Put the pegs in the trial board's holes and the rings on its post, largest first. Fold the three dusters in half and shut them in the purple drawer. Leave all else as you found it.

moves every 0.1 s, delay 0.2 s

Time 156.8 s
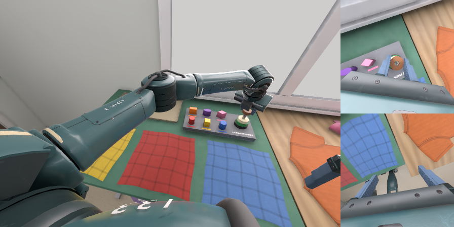C541 R591574265500600499591500458110e633530204 L589590352537587533567500426034e495543316 E524541

L500506500
L500506500
L500506500
L500506500
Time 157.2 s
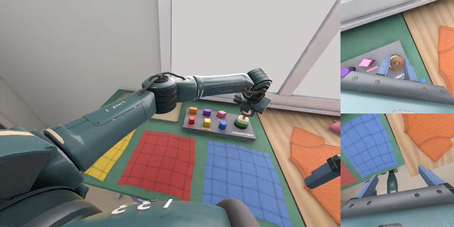C541 R591574265500600499591500458110e633530204 L589593352537587533567500426034e495544316 E524541

L500505500
L500505500
L500505500
L500506500
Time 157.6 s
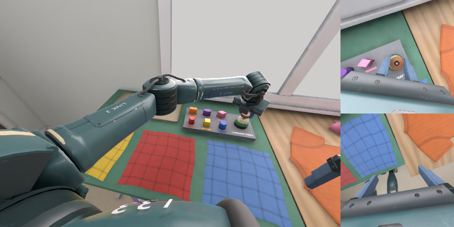C541 R591574265500600499591500458110e633530204 L589595352537587533567500426034e495546316 E524541

L500506500
L500506500
L500506500
L500506500
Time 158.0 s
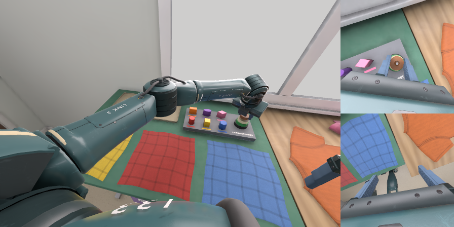C541 R591574265500600499591500458110e633530204 L589598352537587533567500426034e495547316 E524541

L500506500
hold
L500507500
L500501500
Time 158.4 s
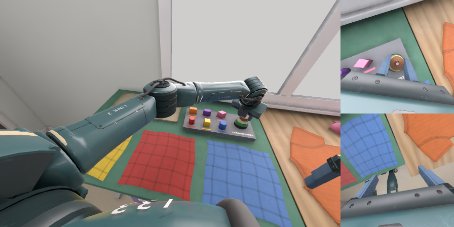C541 R591574265500600499591500458110e633530204 L589599352538586533567499426034e495548316 E524541

hold
hold
hold
hold
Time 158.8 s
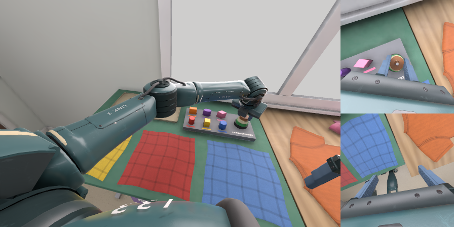C541 R591574265500600499591500458110e633530204 L589599352538587533567500426034e495547316 E524541

hold
L500501500500500500514
hold
hold
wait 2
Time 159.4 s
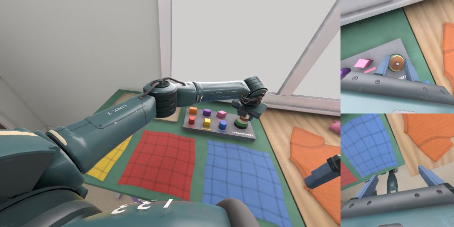C541 R591574265500600499591500458110e633530204 L589599352538586533567500426043e495547316 E524541

hold
L498496499
L495492496
L490486493
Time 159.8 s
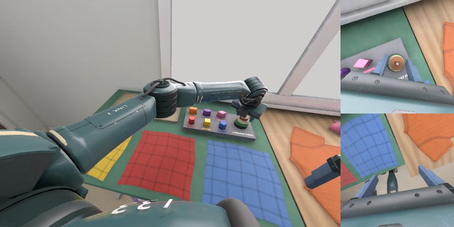C541 R591574265500600499591500458110e633530204 L589599352538587533567499426048e495548315 E524541

L485481491500498500500
L481480490498494500500
L477483491497491500500
L474488493496487500500
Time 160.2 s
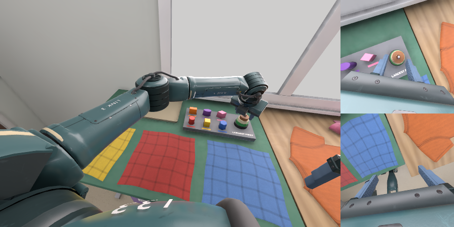C541 R591574265500600499591500458110e633530204 L584593349537586534568499427048e490545319 E524541

L472493496495484499500
L472497497494483499500
L471498498494482499500
L472498497494482500500
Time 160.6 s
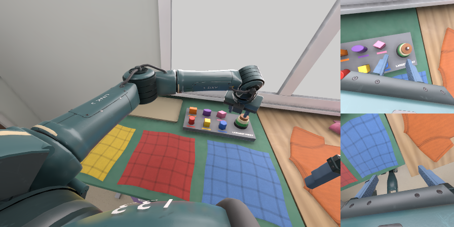C541 R591574265500600499591500458110e633530204 L574588346531588535581494442048e482542323 E524541

L472498497494482500500
L472498497494482499500
L471498498494481499500
L471498497494481499500
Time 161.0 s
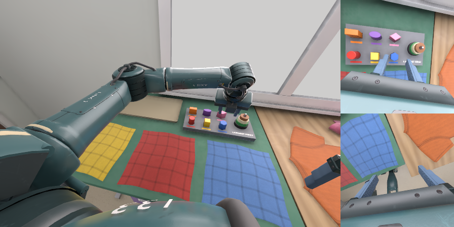C541 R591574265500600499591500458110e633530204 L562587345523591535593490466048e475542326 E524541

L472498497494482499500
L471498497494482499500
L472498497493482500500
L472498496494482500500
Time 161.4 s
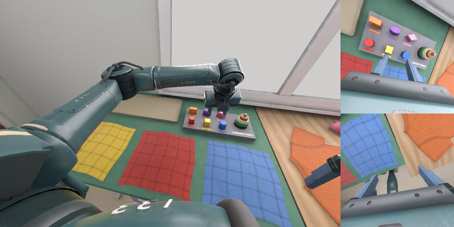C541 R591574265500600499591500458110e633530204 L550586344516593532599486492048e467542328 E524541

L472498496494481499500
L471498496494481499500
L472498497494482499500
L472498497494482499500
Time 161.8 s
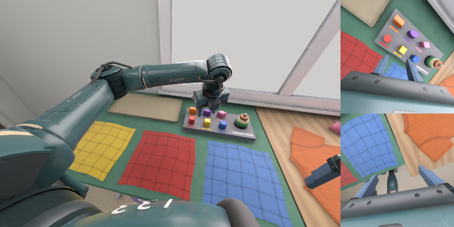C541 R591574265500600499591500458110e633530204 L538585343509596527597485520048e459543329 E524541

L472498497494482500500
L472498496494482500500
L473498496494482499500
L472498496494481499500
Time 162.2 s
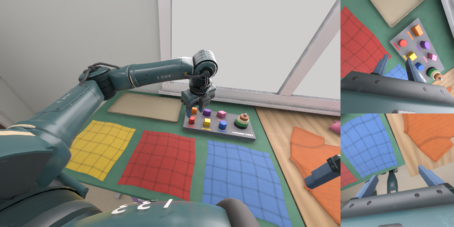C541 R591574265500600499591500458110e633530204 L526584342504598520588487546048e451544330 E524541

L472498496494482499503
L473498496494482500500
L473497496494482500500e475494496
L473497496494482499500e473489495
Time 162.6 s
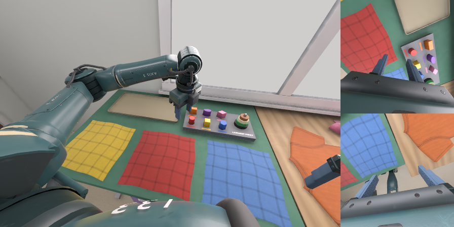C541 R591574265500600499591500458110e633530204 L515584340501599512573491568051e441545329 E524541

L474499496494482499500e473493494
L477498497495484499500e478498494
L481499497496487500500e483500495
L486499498497491500500
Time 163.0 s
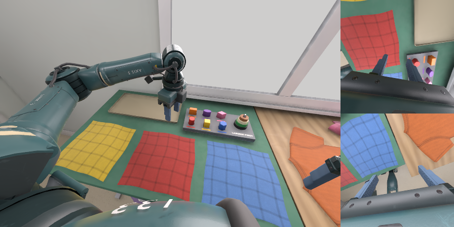C541 R591575265500600499591500458110e633530204 L504584339500600504552497585051e431543327 E524541

L492498499498495500500
L497499500499498500500
L499500500
hold
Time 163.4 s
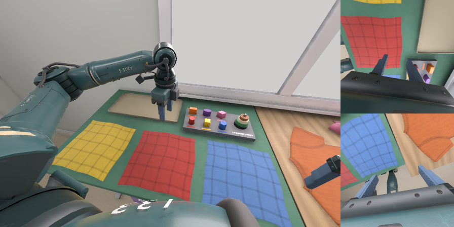C541 R591574265500600499591500458110e633530204 L499582338500600500542500591051e425542325 E524541

hold
B496500500
B483500500
B468500500
B459500500
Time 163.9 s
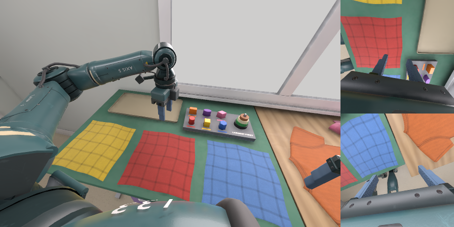C542 R591574265500600499591500458110e633530204 L498582338500600500542500591051e425542325 E524541

B460500500
B470500500
B486500500
B494502502
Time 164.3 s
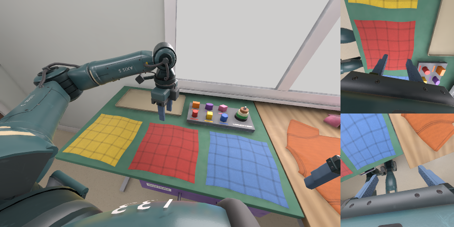C541 R591574265500600499591500458110e633530204 L498582338500600500542500591051e426542326 E524541

B489506506
B477511510
B465515514
B456518518
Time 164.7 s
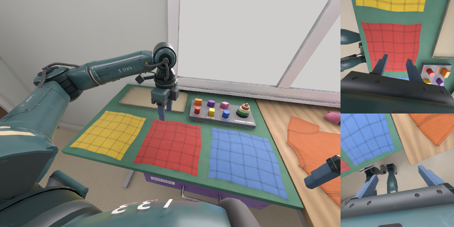C542 R591575265499600499591500458110e632530203 L498583338500600500542501591051e425542324 E524541

B450520520
B445522522
B442524524
B441524524
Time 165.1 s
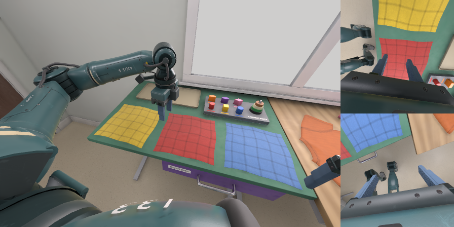C542 R591574265500600499591500458110e633530204 L498582338500600500542500591051e425542325 E524541

B442523523
B446522522
B452520520
B459517517
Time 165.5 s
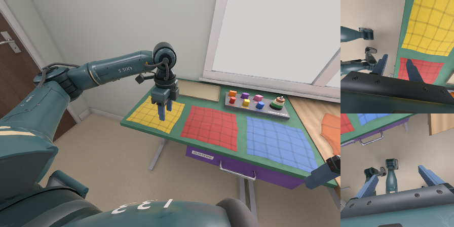C541 R591574265500600499591500458110e633530204 L498582338500600500542500591051e425542325 E524541

B467514514
B476510510
B486505506
hold
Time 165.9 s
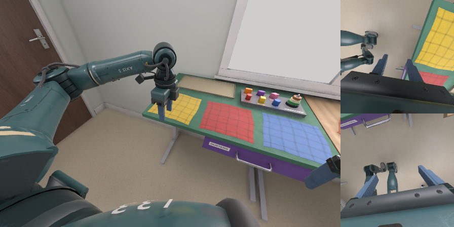C541 R591574265500600499591500458110e633530204 L498582338500600500542500591051e426542325 E524541

hold
hold
hold
hold
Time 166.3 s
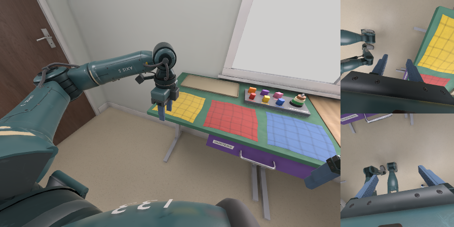C541 R591574265500600499591500458110e633530204 L498582338500600500542500591051e425542325 E524541

hold
E499501
E486504
E458510
E426518
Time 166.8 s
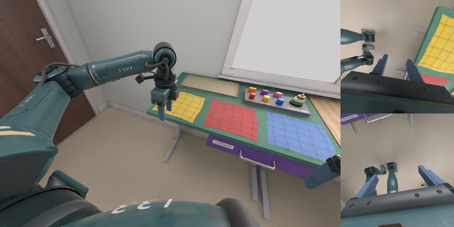C542 R591574265500600499591500458110e633530204 L498582338500600500542500591051e425542325 E524541

E403524
E400525
E419520
hold
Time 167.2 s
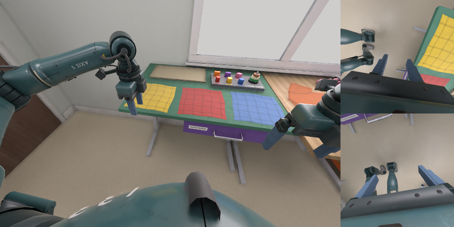C546 R575572290500600499599500486110e633528244 L465580333500600500514500599051e399540300 E507545

hold
hold
hold
hold
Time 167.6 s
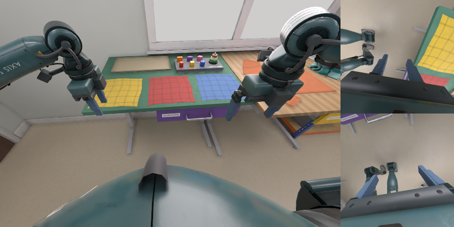C549 R559571305500600499600500508110e625527273 L442579323500600500492500600051e385539276 E495549

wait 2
R500501501500502500500
R500502502500504501496
R500504504500507502500
R500505506500511503493
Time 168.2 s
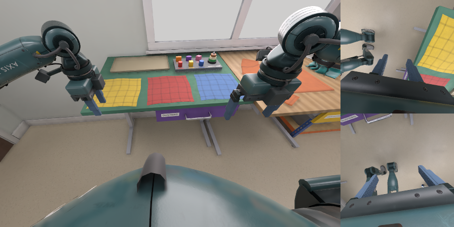C549 R558571306500600499600500507110e625527274 L442579323500600500491500600051e385539276 E494549

R499507507500515504500
R499508508500517504496
R499508509500518504500
R499508509500519505495
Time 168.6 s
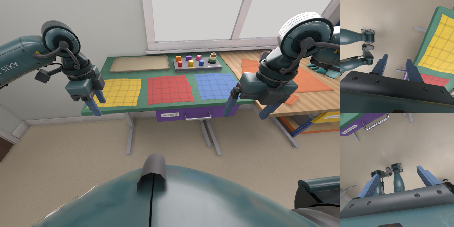C549 R558574308495600500599505490098e626528273 L442579323500600500491500600051e385539276 E494549

R500509509500519505500
R500509510501519505496
R499508510501519504500
R499508510500518504495
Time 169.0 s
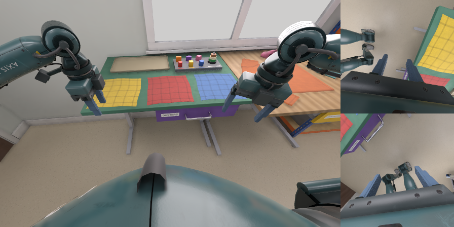C549 R558577312489599502592511463089e627530271 L442579323500600500491500600051e385539276 E494549

R499508510500518505500
R500509510500519505496
R500508510501519505500
R500508509501519505495
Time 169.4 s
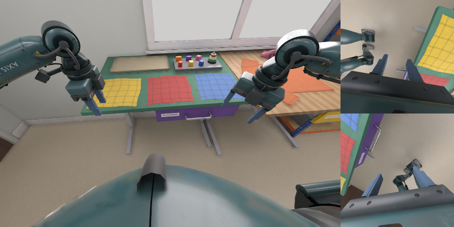C549 R558581316484598506578517440080e627531270 L442579323500600500491500600051e385539276 E494549

R500508510500519505500
R500508510500518505496e500500498
R500509510500518504500e500498499
R500508510500519504495
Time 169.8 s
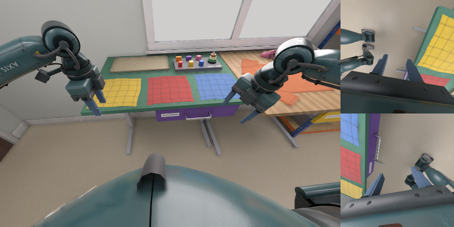C549 R558584321479597511558521421071e628533269 L442579323500600500491500600051e385539276 E494549

R499508510500519505500
R499509511501518505496
R500511511502517505500
R499513512503515505495
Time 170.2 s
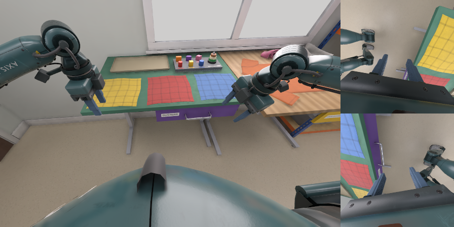C549 R558588325477596517533524409062e628533268 L442579323500600500491500600051e385539276 E494549

R496519514506512506500
R493525516509508506495
R491532519513503506500
R489537521516500506494
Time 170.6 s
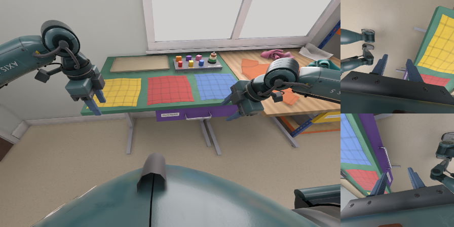C549 R557594330474593528513532406052e629535268 L442579323500600500491500600051e385539276 E494549

R489539522517498506500
R488539522518497507495
R487539522518497507500
R488537520518497506496
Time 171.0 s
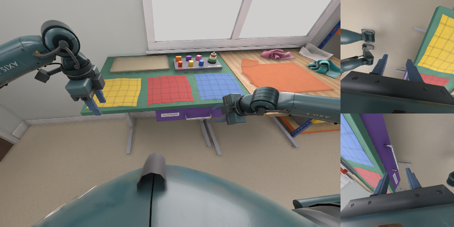C549 R552610339467582547509552415041e628540270 L442579323500600500491500600051e385539276 E494549

R490528515514497504500
R493519509509498503500
R494513508507499503500e496527493
R496513507506499502500e496536484
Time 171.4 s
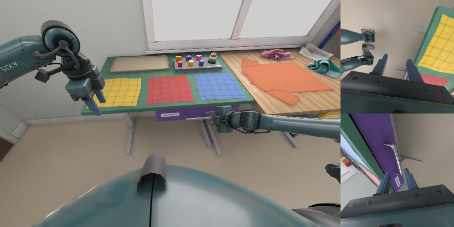C549 R548623346459567562508570429036e625551273 L442579323500600500491500600051e385539276 E494549

R498512506505499501500e495537482
R499510505505500501500e495529484
R500506503e496518490
hold
